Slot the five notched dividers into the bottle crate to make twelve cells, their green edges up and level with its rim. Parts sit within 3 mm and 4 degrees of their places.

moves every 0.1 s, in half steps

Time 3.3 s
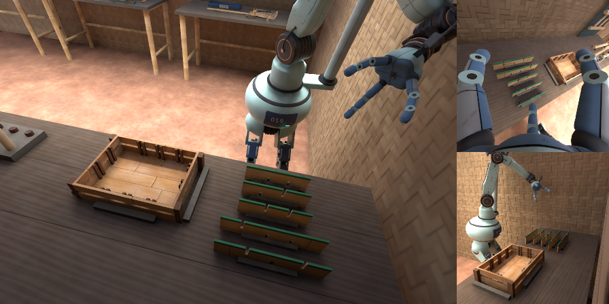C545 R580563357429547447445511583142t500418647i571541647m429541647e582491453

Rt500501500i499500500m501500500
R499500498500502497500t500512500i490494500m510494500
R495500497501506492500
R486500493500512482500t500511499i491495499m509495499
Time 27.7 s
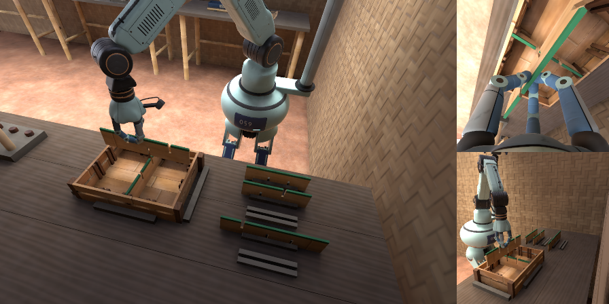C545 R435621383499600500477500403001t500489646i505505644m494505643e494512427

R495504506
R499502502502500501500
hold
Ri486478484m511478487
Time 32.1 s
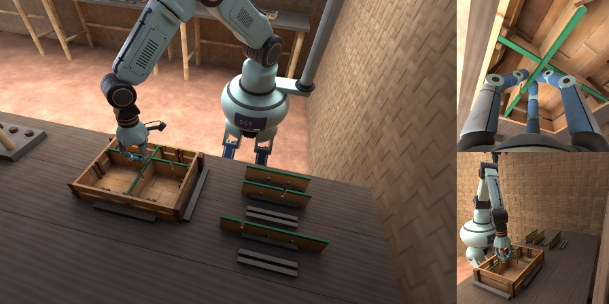C545 R434643383502600500478501402011t500484646i509507645m489507644e486523421

R500488497
R501474496499500502500
R505454497496500507500i503501501m499500501
R513436498492500512500t500494500i508504501m493503501
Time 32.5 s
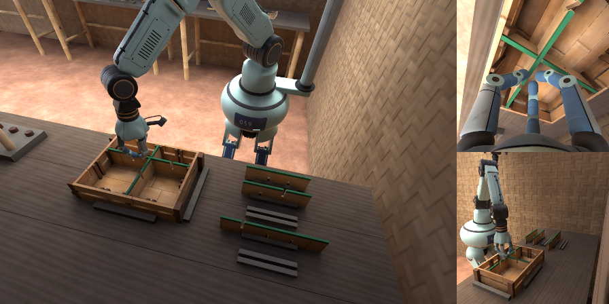C545 R435635382498600498478498402012t500483646i511508645m489507645e489519423

R528426495488500516500t500491500i511505501m489505502
R543426493486500519500i510505501
R561430487483500520500t500495500m493504501
R578438483483500517500
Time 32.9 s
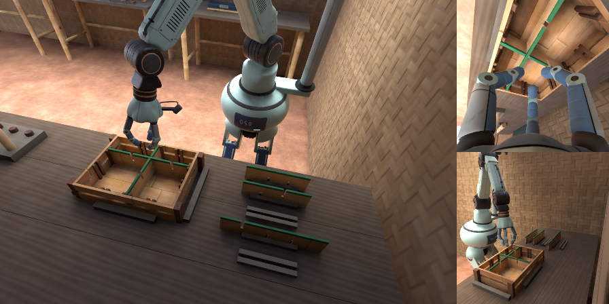C545 R446619380484598486480483404034t500475646i521513646m479512646e504504431

R595458479483500514500
R609478475481500510500
R620492471480498504500i501500500
R623498471480498499500
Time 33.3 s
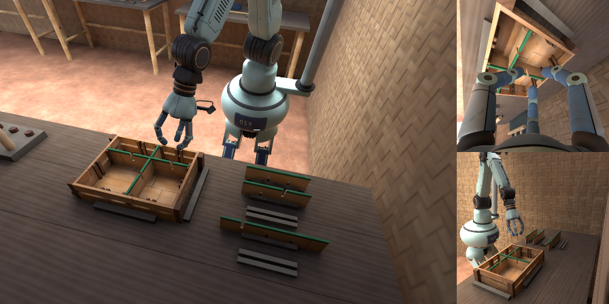C545 R470615374477593472482468407036t500474646i522513646m478513646e520495438

R623500471484498494500
R624500470487496491500
R624502470490496487500
R625506468494496482500
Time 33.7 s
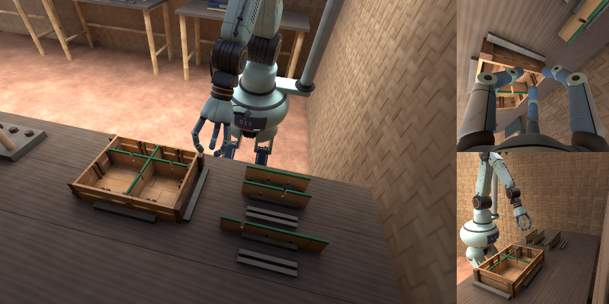C545 R497615367484592464481461410036t500474646i522513646m478513646e529492442

R624516467501496480500
R625528465507498480500
R624540464513498482500
R618548467519498484500
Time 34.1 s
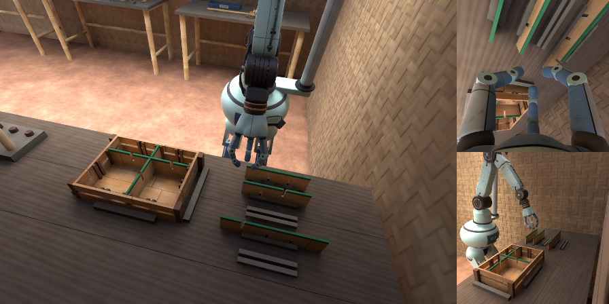C545 R523621360496595469478469407036t500474646i522513646m478513646e532494436

R608552469522498487500
R594552473523500491500
R576550479527500497500
R557544483527500499500
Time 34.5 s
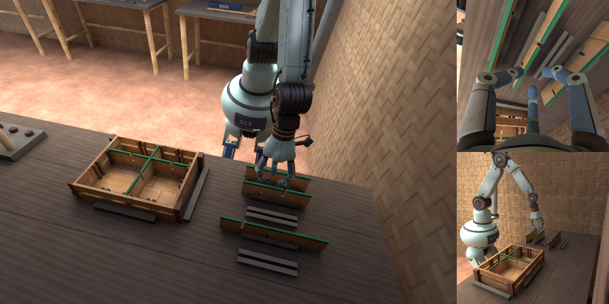C545 R542632356500599488477488403036t500474646i522513646m478513646e538502421

R537532487524500500500
R522520493521500500500
R510508495513500500500
hold
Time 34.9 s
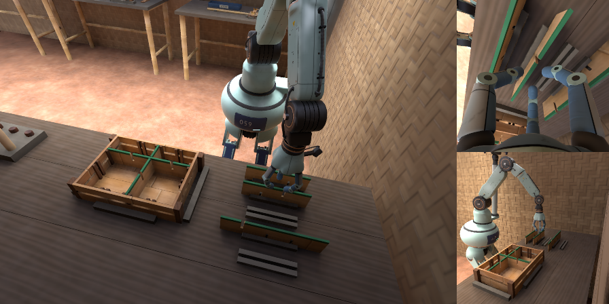C545 R547636354500600501477501403036t500474646i522513646m478513646e541509412

R500500500
hold
hold
hold
R500508500t500505500i496498500m504498500
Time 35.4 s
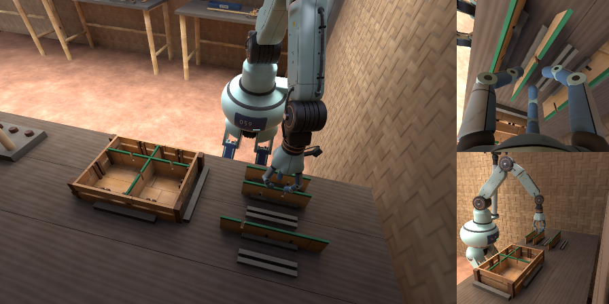C545 R547636355500600500477500403036t500474646i522513646m478513646e541509412

R500520500
R500530500t500505500
R498536499t500505500i496498500m504498500
R500532500t500505500i496498500m504498500
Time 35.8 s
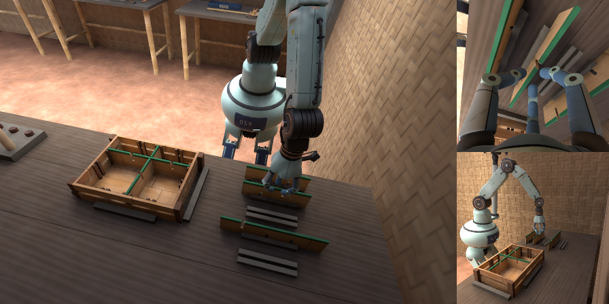C545 R547642354500600501477501403026t500480646i519511646m481511646e541512409

R500522500t500505500i496498500m504498500
R499512502t500505500i496497500m504497500
Rt500505500i496497500m504497500
R500500500t500505500i496497500m504497500
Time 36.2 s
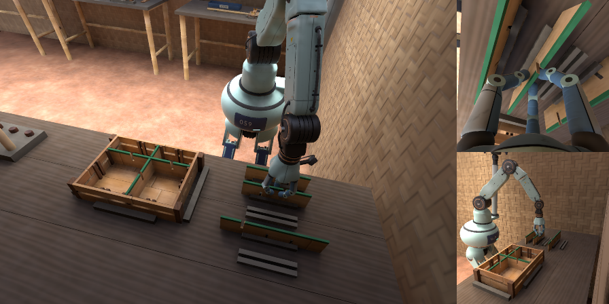C545 R547645355500600500477500403015t500486647i514508646m486508646e541514407

Rt500504500i496498500m504498500
Rt500499500i496497500m502499500
Rt500510495i489493493m511493493
Rt500518489i479487485m521487485
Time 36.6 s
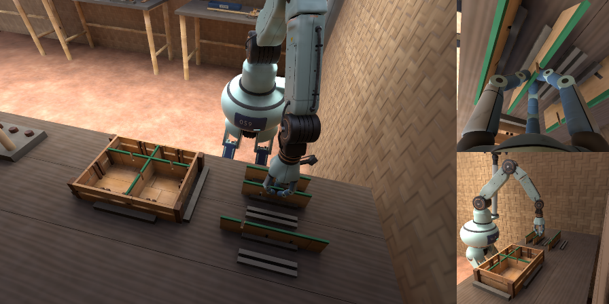C545 R547645355500600500477500403008t500487647i510506646m490507646e541514407

Rt500521487i478487482m522486482
Ri484488487m516488488
Rt500520488i484487487m516487488
R500498500t500524485i480484483m520485483
R500484500t500526483i478483480m522483480
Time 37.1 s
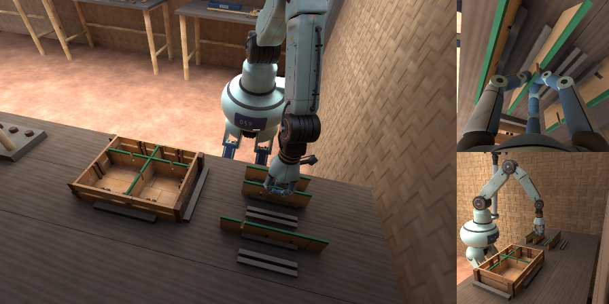C545 R547645355500600501477500403001t500490646i505506643m494506643e541514407

R500466500i478482480
R500444500
R500424500m525483478
R497416500
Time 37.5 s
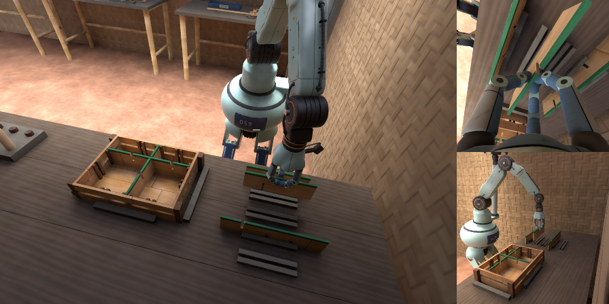C545 R547631355500600500477500403001t500490646i505506643m495506643e540507414

R494420500500502500500i476483478
R483436501500506500500
R469458505503512500500
R451480508503518500500
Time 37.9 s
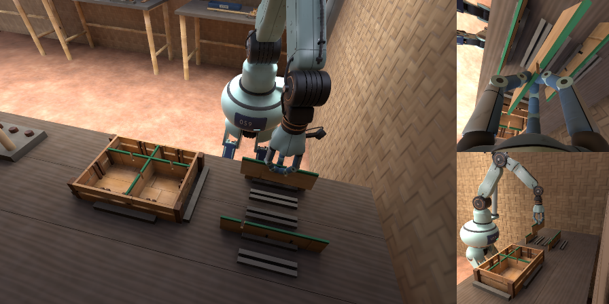C545 R542619355500600501470501405001t500490646i505506643m495506643e538502422

R436494510500524500500
R417502513500530500500
R402500516500534500500
R386500518500540500500
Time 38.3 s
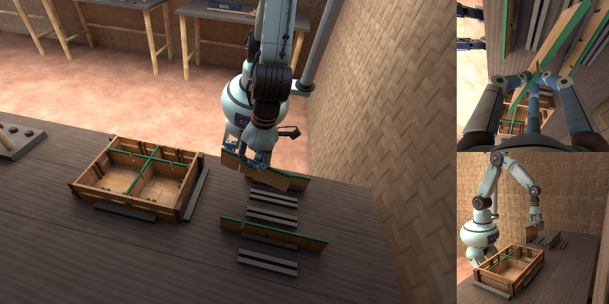C545 R522619358501600500448501414001t500490646i505506643m495506643e532501424

R377500520500544503500
R371500521500548503500
R370500520500548500500
R371500521500546500500
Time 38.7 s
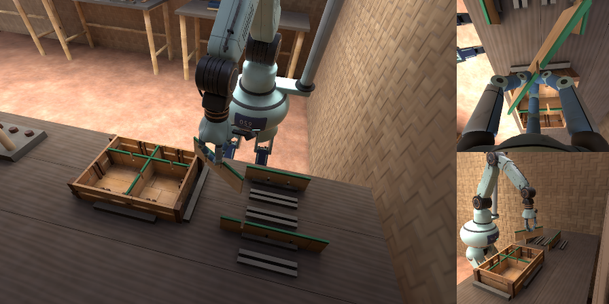C545 R494619363501600500422501438001t500490646i505506643m495506643e522502425

R371500521500546503500
R371500521500548503500
R374500521502546501500
R371500521502546501500
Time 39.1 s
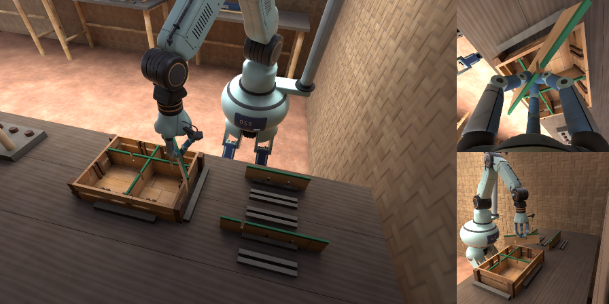C545 R466619368501600500405501469001t500490646i505506643m495506643e511506424

R370500520500546503500
R375500519500546503500
R381500519500544500500
R396504516502538501500
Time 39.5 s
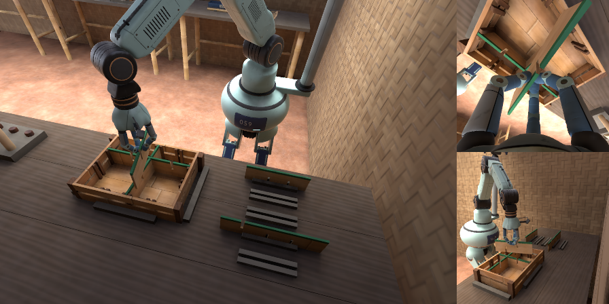C545 R439619372502600500400502503001t500490646i505506643m495506643e497514423

R412506514503532503500
R430508511504526501500
R445510508506520500500
R462510507506514500500
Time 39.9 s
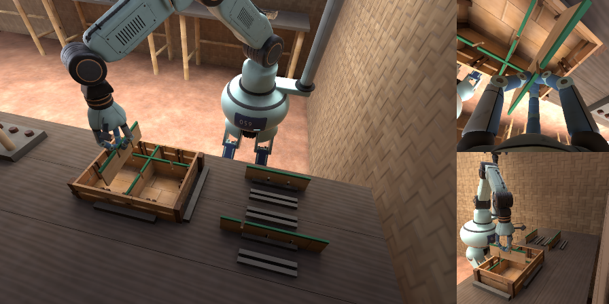C545 R425621374502600504402501521001t500490646i505506643m495506643e487523421

R479508503504508501500
R492504501
hold
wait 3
R500500500
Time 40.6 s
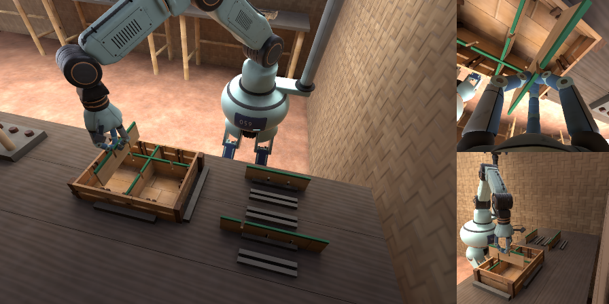C545 R423621375502600505403500523001t500490646i505506643m495506643e485525421

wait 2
R500506500498502499500
R497512500500502497500
R497516500
R500514500
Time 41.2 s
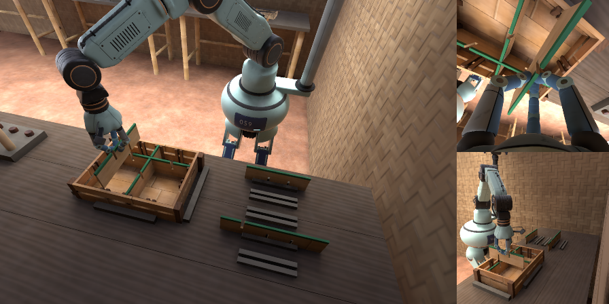C545 R422624375503600505403502524001t500490646i505506643m495506643e484527420

R501510498497500500500
R500510497
R499510502496500502500
R499508504493500502500
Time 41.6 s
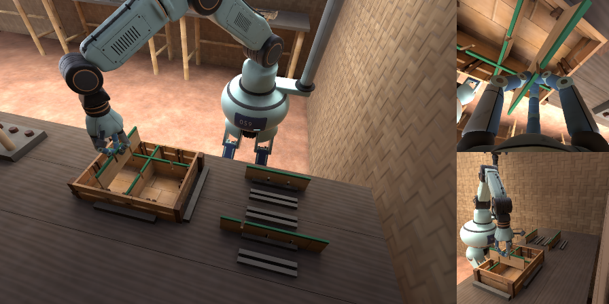C545 R422626374503600503403502524001t500490646i505506643m495506643e483527420

R502506504
R502508504497500500500
R502516501
R500524500
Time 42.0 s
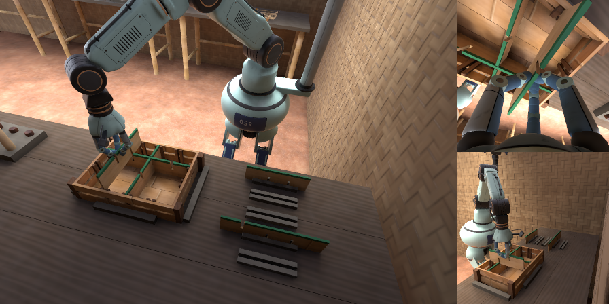C545 R423628375502600500403502524001t500490646i505506643m495506643e483526421

R500534500
R500538500
R500538500
R500538500
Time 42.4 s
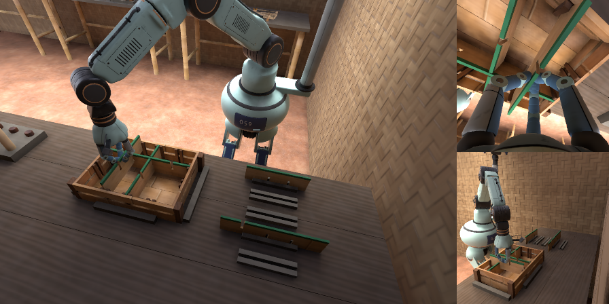C545 R423637375502600501403502524001t500490646i505506643m495506643e481530419

R500532500
R500526500
R500516500
R500510500
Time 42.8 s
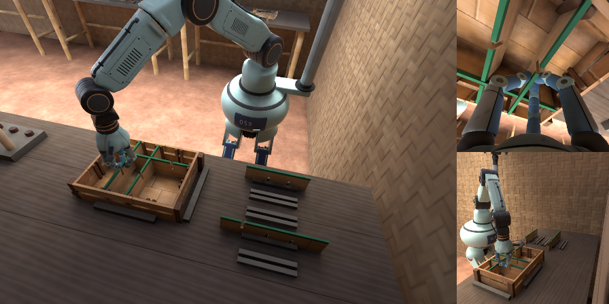C545 R423642375502600501403502524001t500490646i505506643m495506643e480533418

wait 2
R500500500
hold
Rt500520488i481487485m519487485
Rt500507497i493495496m507495496
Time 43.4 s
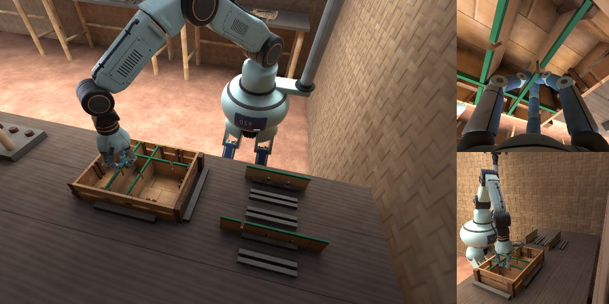C545 R423643375502600501403502524001t500490646i505506644m495506643e480533418

Rt500499500i501500500m499500500
Rt500497500i503501500m497501500
Rt500497499i503501499m497502499
hold
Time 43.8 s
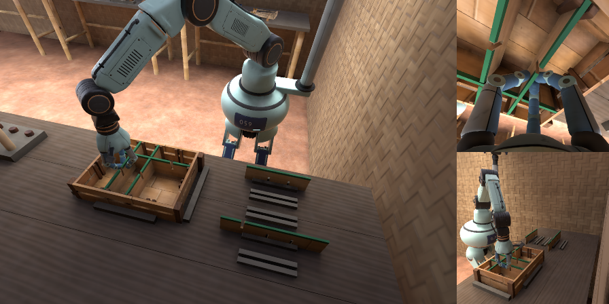C545 R423643375502600501403502524008t500486646i508507644m492507643e480533418

Ri501501500m499501500
hold
hold
Rt500499500i502500501m498500501
Rt500498501i504501502m496500502
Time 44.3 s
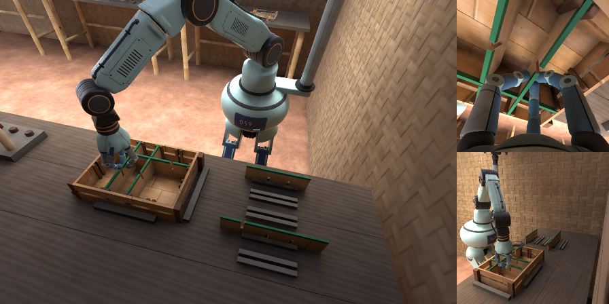C545 R423643375502600501403502524010t500485645i510508644m491508644e480533418

Rt500498501i505501502m495500502
Rt500498501i504501502m496501502
R500498500m497501501
R498488499i502500501m498501501
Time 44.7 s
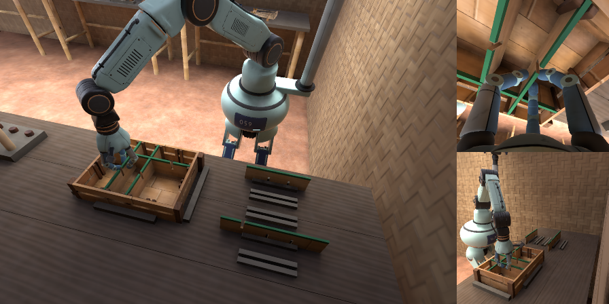C545 R423643375502600501403502524017t500483646i514509646m486509646e480533418

R497474500499500502500
R503454500495500506500
R510436498492498512500t500494500i506503500m494503500
R523424491489492519500t500491500i508504500m492504500
